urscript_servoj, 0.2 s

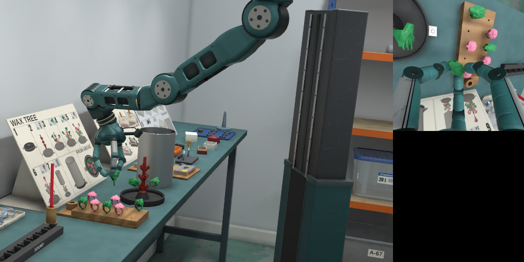R joints 36 45 41 -21 -107 -88, 447 -255 112, -2 42 -91, 74 61 27, 23, tips 0 -25 152, 18 10 153, -12 7 152. Torso joints 826. Base. Camera 567 1388 570, -22 -96 -19, -97 21 8
servoj([0.6320, 0.7843, 0.7153, -0.3675, -1.8682, -1.5282])
rq_move(215)
set_thumb([0.000, -0.025, 0.152])
set_index([0.018, 0.010, 0.153])
set_middle([-0.012, 0.007, 0.152])
set_torso([0.826])
set_base([0.000, 0.000, 0.0000])

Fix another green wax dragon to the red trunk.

servoj([0.6973, 0.7776, 0.7221, -0.2957, -1.8782, -1.2546])
rq_move(241)
set_thumb([0.000, -0.024, 0.152])
set_index([0.014, 0.009, 0.151])
set_middle([-0.010, 0.005, 0.151])
set_base([0.000, 0.000, -0.0001])
